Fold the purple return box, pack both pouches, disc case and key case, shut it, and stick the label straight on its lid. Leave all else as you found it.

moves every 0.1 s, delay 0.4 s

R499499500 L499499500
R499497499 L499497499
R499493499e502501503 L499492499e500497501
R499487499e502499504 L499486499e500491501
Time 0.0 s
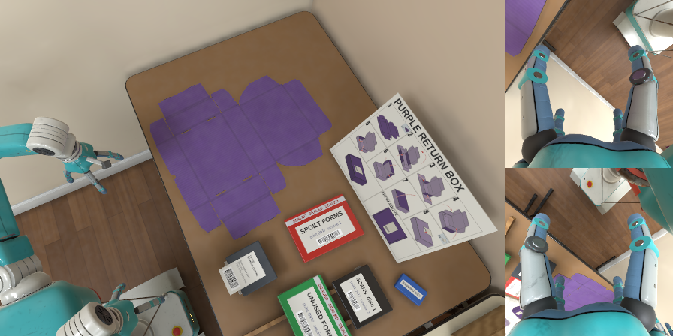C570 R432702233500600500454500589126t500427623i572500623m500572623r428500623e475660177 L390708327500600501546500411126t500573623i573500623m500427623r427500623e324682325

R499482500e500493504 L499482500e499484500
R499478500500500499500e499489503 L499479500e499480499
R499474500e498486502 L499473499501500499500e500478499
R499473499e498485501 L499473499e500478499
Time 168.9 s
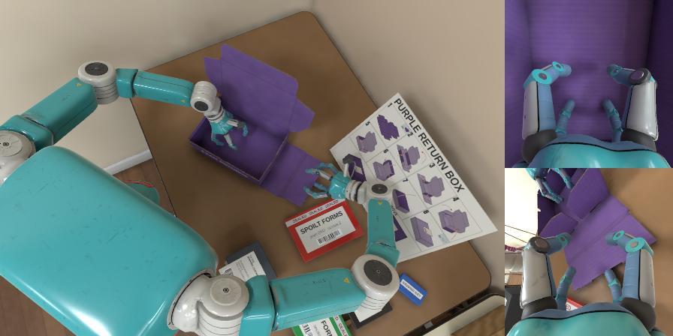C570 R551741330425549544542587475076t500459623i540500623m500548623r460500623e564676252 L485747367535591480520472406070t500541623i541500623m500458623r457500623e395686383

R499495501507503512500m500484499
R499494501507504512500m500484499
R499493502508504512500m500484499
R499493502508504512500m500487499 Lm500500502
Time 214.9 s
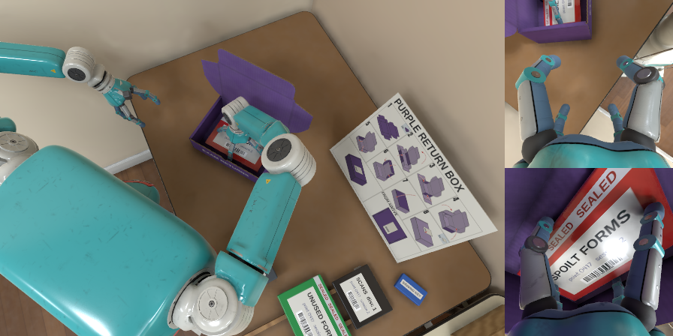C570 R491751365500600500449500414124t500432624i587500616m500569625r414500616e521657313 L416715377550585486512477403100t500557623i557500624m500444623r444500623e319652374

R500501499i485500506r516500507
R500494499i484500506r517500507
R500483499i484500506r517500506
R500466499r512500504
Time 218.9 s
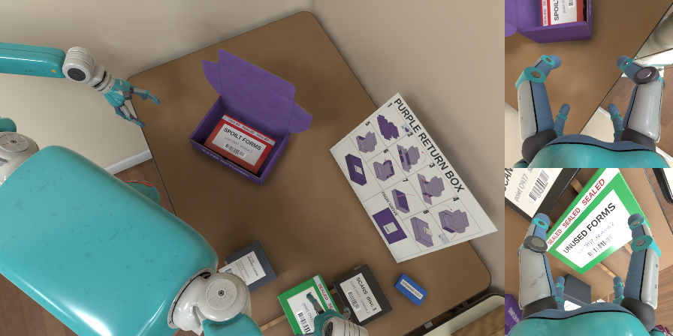C570 R548727225500600500410500456126t500427623i572500623m500573623r428500623e523624179 L416715377550585486512477403100t500557623i557500624m500444623r444500623e319652374

Rt500475483i526500482m500526482r475500483
Rt500477481i526500479m500525479r475500480
Rt500485486r482500484
Ri509500490
Rt500497497
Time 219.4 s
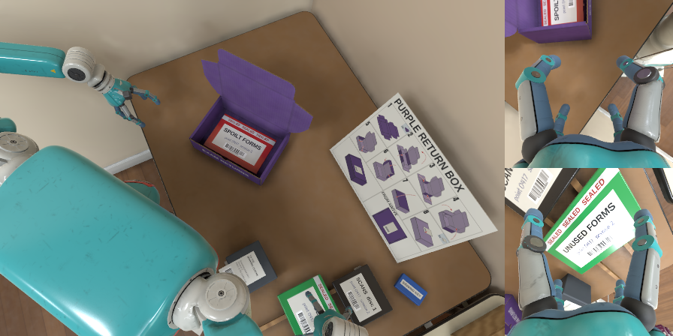C570 R548727225500600500410500456126t500416618i583500618m500584618r417500618e523624179 L416715377550585486512477403100t500557623i557500624m500444623r444500623e319652374

Rt500498497
R500501499t500501501i498500502m500496504r503500503
R499508499500501500500t500512509i491500508m500488510r510500508
R498518499t500512510i492500507m500490509r508500507
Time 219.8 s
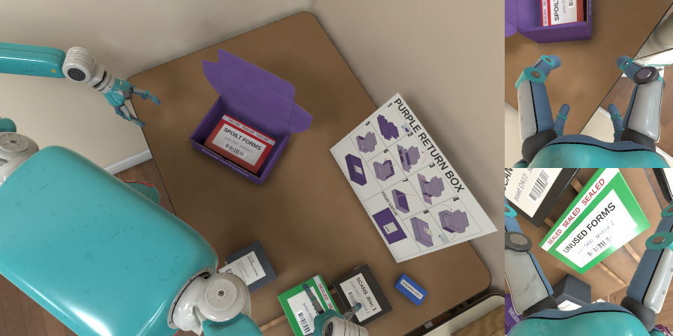C570 R548727225500600500410500456126t500397601i603500601m500603601r397500601e523624179 L416715377550585486512477403100t500557623i557500624m500444623r444500623e319652374

R497532498t500510507i495500503m500495503e532506518
R496541498500501500500i500500499m500501498r500500499e541511525
R497533498i502500497m500503496r498500497e534512523
R499520499t500494496i510500491m500511491r490500491e522508516
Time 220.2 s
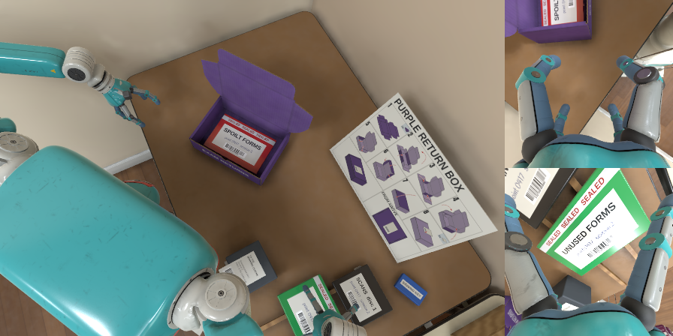C570 R548730225500600500410500457126t500404608i596500609m500595610r405500609e525624179 L416715377550585486512477403100t500557623i557500624m500444623r444500623e319652374

R499512499500500499500t500511506i490500506m500490506r510500506e515506512
R500511499t500502501i506500494m500506494r494500494e513506511
R500508500i497500501m500501498r503500501
R500506500i502500498m500506494r498500498
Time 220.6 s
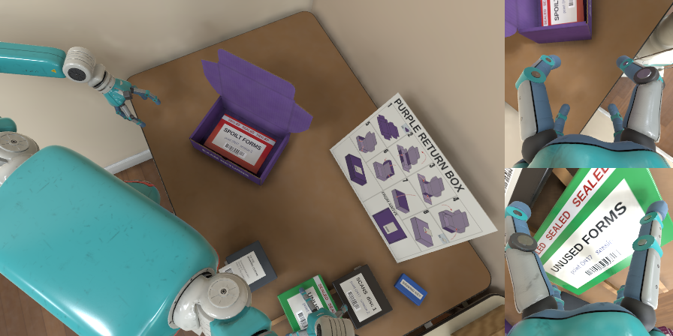C570 R547745224499600500409499458126t500411612i591500613m500590613r410500613e539628188 L416715377550585486512477403100t500557623i557500624m500444623r444500623e319652374

Ri497500501m500504496r503500501
Ri495500503m500504496
Rr505500503
Ri494500503m500511490r505500503
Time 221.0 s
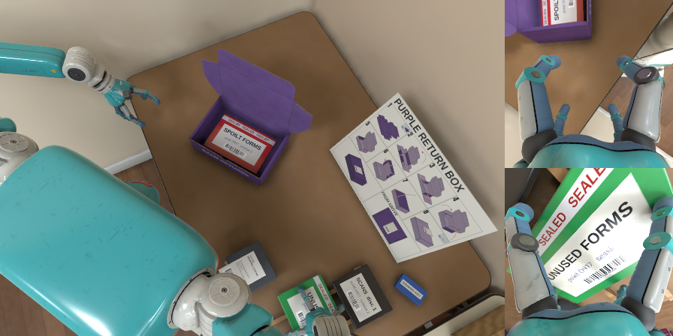C570 R546749224500600500409500458126t500412613i595500609m500590614r406500610e544630192 L416715377550585486512477403100t500557623i557500624m500444623r444500623e319652374

Rt500509505i486500509m500503497r515500509
Rt500523510i465500516m500482511r535500516
Rt500538511i443500516m500459519r557500516
Rt500531508i448500516m500465514r553500515
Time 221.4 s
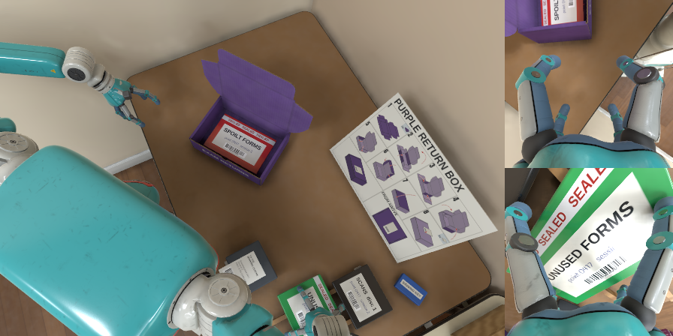C570 R546749224500600500409500458126t500412613i594500609m500590614r406500609e545631192 L416715377550585486512477403100t500557623i557500624m500444623r444500623e319652374

Rt500522506i464500513m500479507r536500512
Rt500520506i479500509m500485505r524500509
R500510497t500511505i496500503m500491503r499500501
Rt500505504i510500496m500495502r491500497
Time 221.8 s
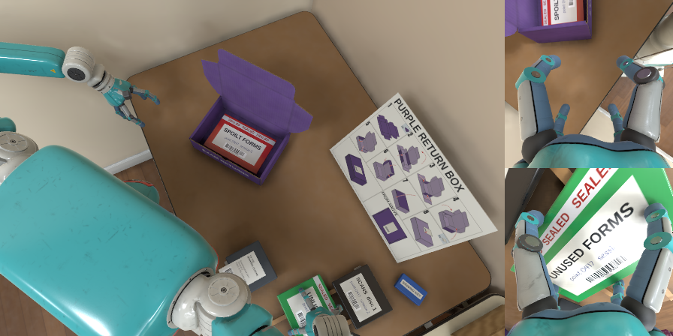C570 R547748225500600500409500458126t500423619i584500615m500577622r416500615e544630192 L416715377551585486512477403100t500557623i557500624m500444623r444500623e319652374

Rt500502503i515500491m500496501r486500493
Ri510500493r491500494
Rt500506503i504500497r496500497
Ri502500498m500492503r497500497
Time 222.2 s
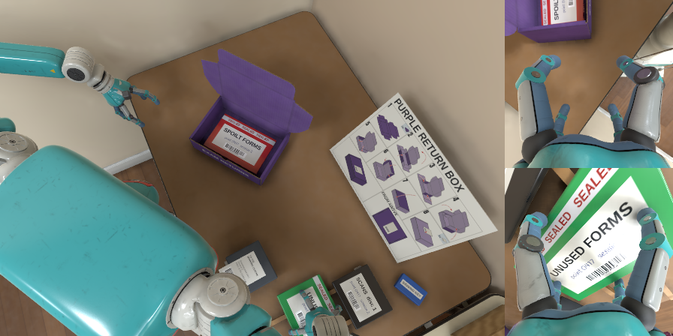C570 R546747225502600501409502458126t500425620i582500617m500577622r418500618e543630191 L416715377551585486512477403100t500557623i557500624m500444623r444500623e319652374

Rt500508504m500492504
Rt500515505i498500501m500483506r501500501
R501501499t500524507i496500504m500469508r504500503
Rt500533507i494500506m500454506r506500505
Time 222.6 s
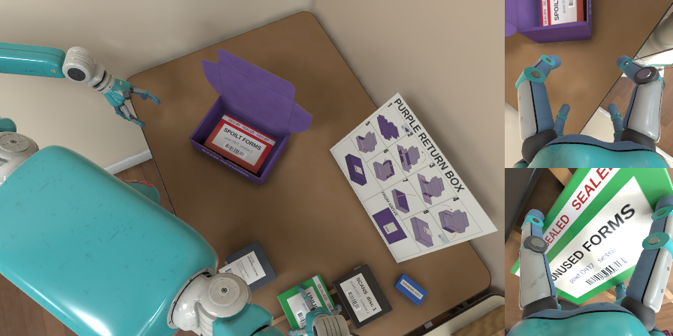C570 R547749225501600501409501458126t500422621i597500608m500578621r404500609e545631192 L416715377550585486512477403100t500557623i557500624m500444623r444500623e319652374

R501502499i492500507
Ri493500506r505500504
Rt500529505
Ri493500506
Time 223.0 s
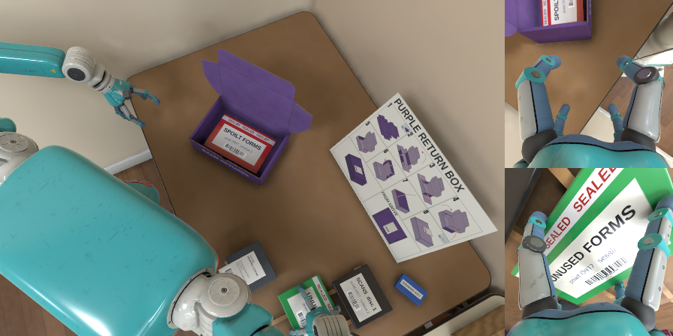C570 R547749225501600500409501458126t500425622i596500608m500574622r403500608e545631193 L416715377550585486512477403100t500557623i557500624m500444623r444500623e319652374

R501502499
R501499499
R501490499500500502500
R501475499500500503500i493500506r505500504
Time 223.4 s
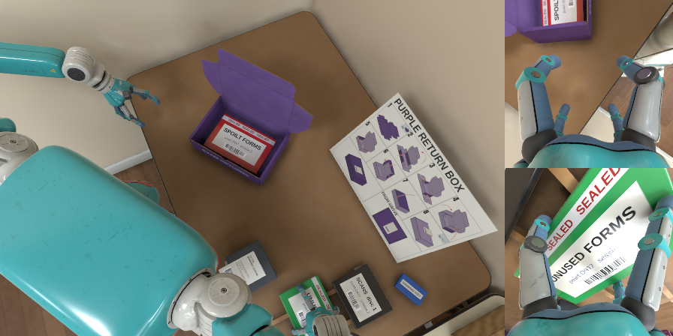C570 R547749225501600500409501458126t500430624i596500609m500569624r404500608e545631192 L416715377550585486512477403100t500557623i557500624m500444623r444500623e319652374

R499462501501500506500i493500506
R497455505503499509500
R495456512503498512500
R490467527502497515500
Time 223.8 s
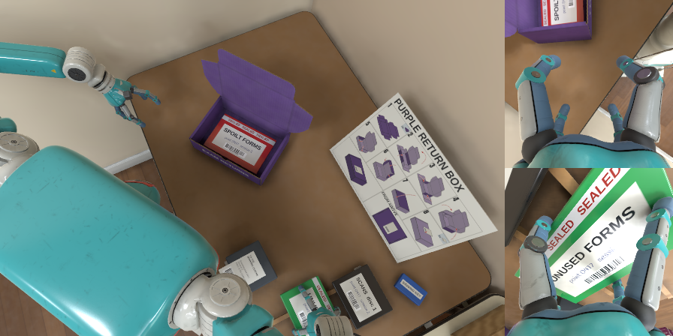C570 R547748225500600500409500458123t500431624i594500610m500568624r404500609e544630192 L417715377550585486512477403100t500557623i557500624m500444623r444500623e319652374

R485479541500495516500
R482490548496493513500
R481497549493493509500
R480499549492493506500
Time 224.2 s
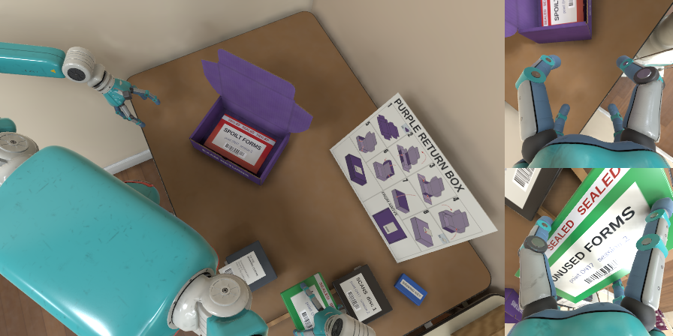C570 R545728228485599503411488456123t500432624i593500611m500568624r404500609e531621185 L416714376550585486512477403100t500557623i557500624m500444623r444500623e319652374

R480499550492493502500
R481498549493493497500
R480498549495493493500e531523558
R479498548499493490500
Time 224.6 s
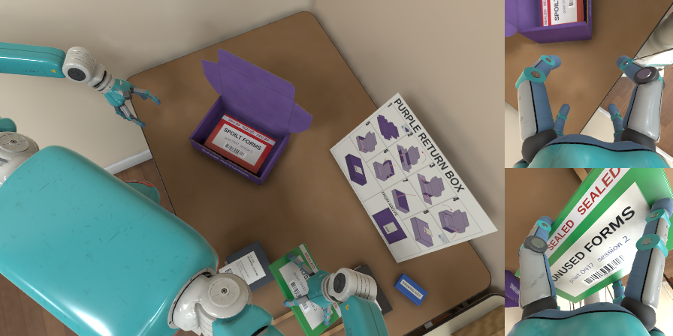C570 R537725249468594493420469449123t500432624i593500611m500568624r404500609e545628194 L416715377550585486512477403100t500557623i557500624m500444623r444500623e319652374

R480498548502493489500
R479498548505494489500
R479498547509494489500
R479498547512494490500
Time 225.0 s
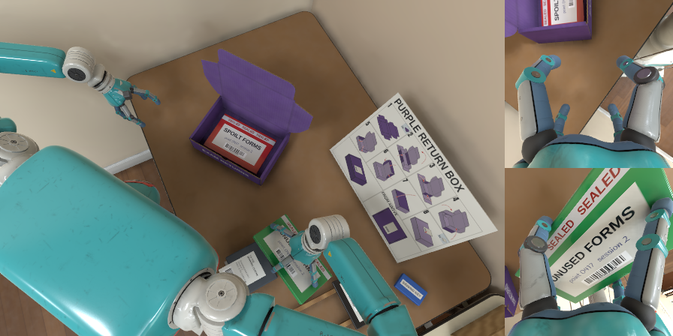C570 R528725271475595481424468444123t500432624i593500611m500568624r404500609e562640217 L416715377550585486512477403100t500557623i557500624m500444623r444500623e319652374

R480498547512494492500
R480498548509494495500e492507551
R480498547506494497500e488507549
R480498548503494499500e484506549
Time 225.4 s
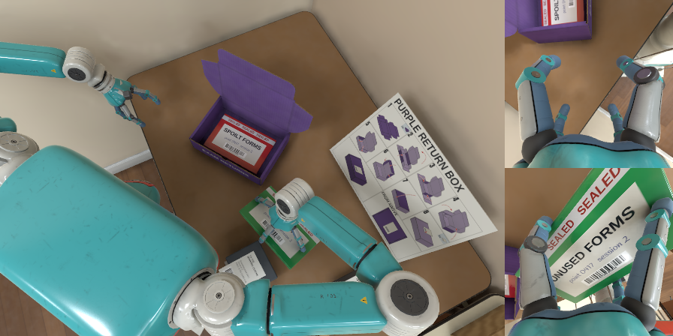C570 R520725292493599489426487434123t500432624i593500611m500568624r404500609e567647243 L416715377550585486512477403100t500557623i557500624m500444623r444500623e319652374

R480498548501494500500
R480498547500494500500
R480497547500494500500
R480498547501494500500
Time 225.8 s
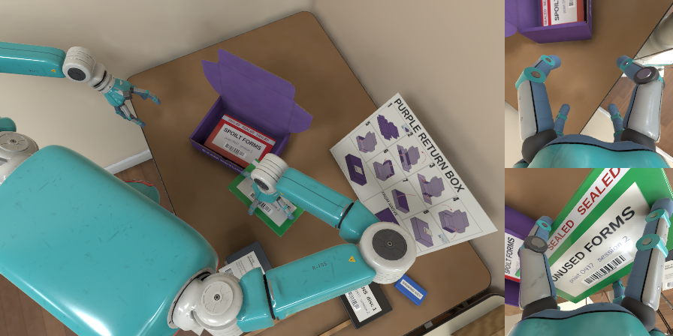C570 R511725314500600500432500427123t500432624i593500611m500568624r404500609e564651265 L416715377550585486512477403100t500557623i557500624m500444623r444500623e319652374

R480498548501494500500
R481498548500494500500
R481500546500494500500
R481505544501495500500
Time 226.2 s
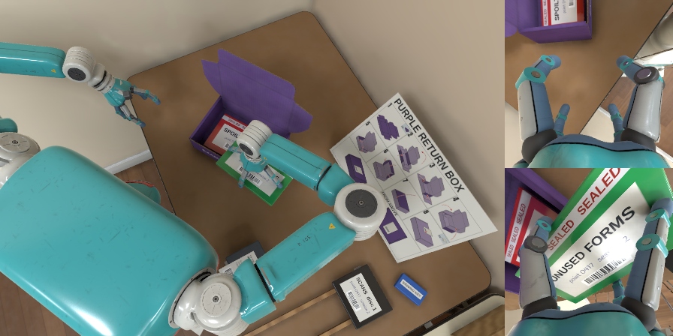C570 R503725335500600499439499421123t500432624i593500611m500568624r404500609e554653285 L416715377550585486512477403100t500557623i557500624m500444623r444500623e319652374

R485512537501496500500
R491523522
R497532508501499500500
R500533502
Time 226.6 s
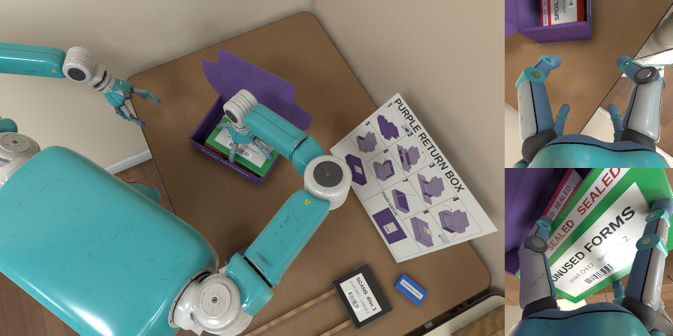C570 R494726357500600499446499416123t500432624i593500611m500568624r404500609e541656301 L416715377550585486512477403100t500557623i557500624m500444623r444500623e319652374

R501528500
R501521499
R500514499
R499509499
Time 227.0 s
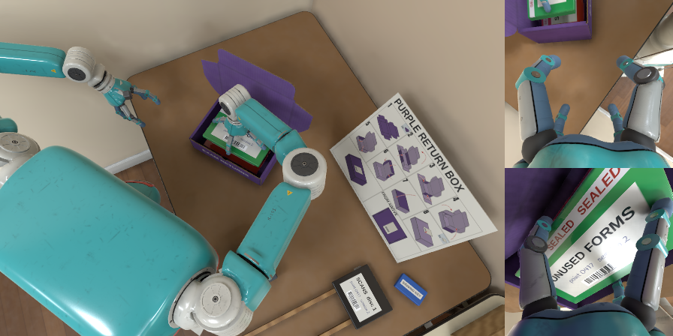C570 R491736365500600499449499414123t500432624i593500611m500568624r404500609e530664308 L416715377550585486512477403100t500557623i557500624m500444623r444500623e319652374

R499504500
R500501500
hold
hold
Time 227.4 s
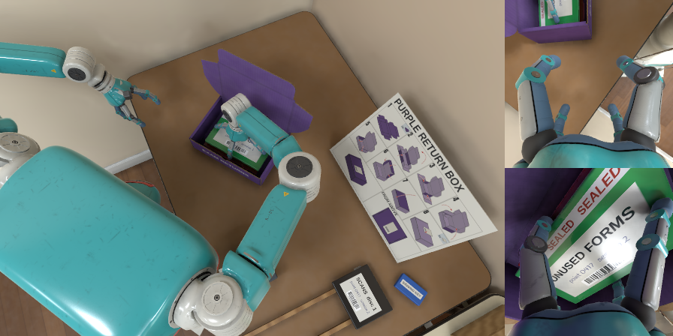C570 R491747365500600500449500414123t500432624i593500611m500568624r404500609e529670308 L416715377550585486512477403100t500557623i557500624m500444623r444500623e319652374

R500499499t500521504i493500505m500468504r506500504
Rt500518504i490500507m500471504r509500507
Rt500509503i486500509m500486504r515500510
Rt500500501i482500511m500499501r516500511
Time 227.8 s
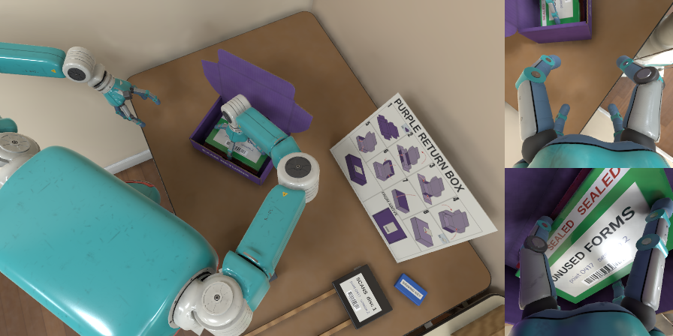C570 R491748365500600500449500414123t500432624i593500611m500568624r404500609e528671308 L416715377550585486512477403100t500557623i557500624m500444623r444500623e319652374

Rt500497499i480500511m500504499r517500511
Rm500503499r517500510
Ri486500507r515500508
Ri486500507r515500508
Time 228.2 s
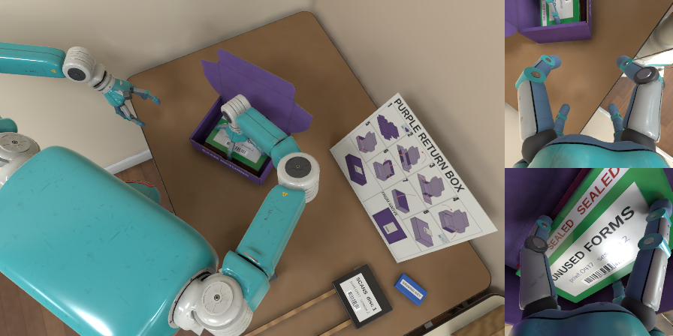C570 R491748365500600500449500414126t500430624i590500613m500569624r409500612e528671308 L416715377550585486512477403100t500557623i557500624m500444623r444500623e319652374

Ri485500507r517500508
R500500499i484500507r518500508
R500492498i483500507r519500508
R500481498i484500506r518500506
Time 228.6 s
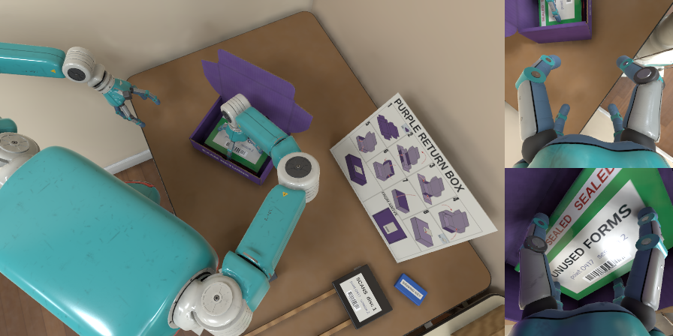C570 R491747366500600500449500414126t500427623i582500618m500573623r417500618e528670308 L416715377550585486512477403100t500557623i557500624m500444623r444500623e319652374

R500464499i489500504r512500504
R502452496i503500499r498500499
R509454486500502500500i508500497r491500497
R518464475500504500500r491500497
